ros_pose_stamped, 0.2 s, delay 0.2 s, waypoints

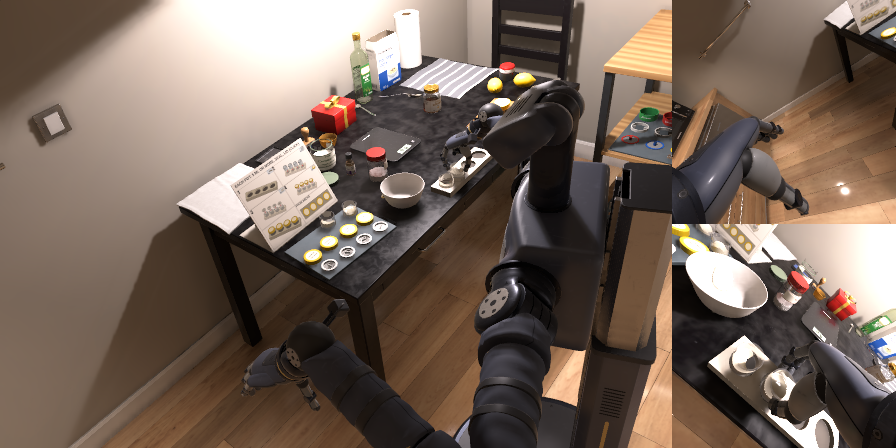R 377 -680 799, 0 0 -100, 99 -16 0, 41, tips 15 18 124, 23 75 125, 7 74 125, -10 43 56, -22 42 50. L 431 399 1029, 0 0 -100, -99 17 0, 96, tips 15 12 123, 21 -106 124, 4 -106 125, -13 -107 122, -28 -104 102. Base. Camera -2 895 1875, 38 -69 -61, -92 -37 -15
right_pose: {position: {x: 0.3768, y: -0.6803, z: 0.7990}, orientation: {x: 0.761, y: 0.649, z: -0.001, w: 0.000}}
right_gripper: {position: 0.0411}
right_thumb: {thumb_x: 0.0151, thumb_y: 0.0181, thumb_z: 0.1243}
right_index: {index_x: 0.0235, index_y: 0.0745, index_z: 0.1250}
right_middle: {middle_x: 0.0066, middle_y: 0.0740, middle_z: 0.1250}
right_ring: {ring_x: -0.0100, ring_y: 0.0425, ring_z: 0.0559}
right_little: {little_x: -0.0217, little_y: 0.0418, little_z: 0.0505}
left_pose: {position: {x: 0.4307, y: 0.3992, z: 1.0286}, orientation: {x: -0.644, y: 0.765, z: 0.000, w: 0.000}}
left_gripper: {position: 0.0960}
left_thumb: {thumb_x: 0.0151, thumb_y: 0.0120, thumb_z: 0.1231}
left_index: {index_x: 0.0211, index_y: -0.1057, index_z: 0.1242}
left_middle: {middle_x: 0.0040, middle_y: -0.1062, middle_z: 0.1253}
left_ring: {ring_x: -0.0125, ring_y: -0.1069, ring_z: 0.1216}
left_little: {little_x: -0.0281, little_y: -0.1044, little_z: 0.1022}
base: {forward: 0.0000, left: 0.0000, turn_left: 0.000}

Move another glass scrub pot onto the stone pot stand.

right_pose: {position: {x: 0.3769, y: -0.6801, z: 0.7968}, orientation: {x: 0.761, y: 0.649, z: 0.000, w: 0.001}}
right_gripper: {position: 0.0264}
right_thumb: {thumb_x: 0.0161, thumb_y: 0.0356, thumb_z: 0.1213}
right_index: {index_x: 0.0235, index_y: 0.0665, index_z: 0.1240}
right_middle: {middle_x: 0.0064, middle_y: 0.0660, middle_z: 0.1230}
right_ring: {ring_x: -0.0102, ring_y: 0.0419, ring_z: 0.0562}
right_little: {little_x: -0.0209, little_y: 0.0408, little_z: 0.0511}
left_pose: {position: {x: 0.4301, y: 0.3999, z: 1.0285}, orientation: {x: -0.644, y: 0.765, z: -0.001, w: 0.000}}
base: {forward: 0.0000, left: 0.0000, turn_left: -0.001}
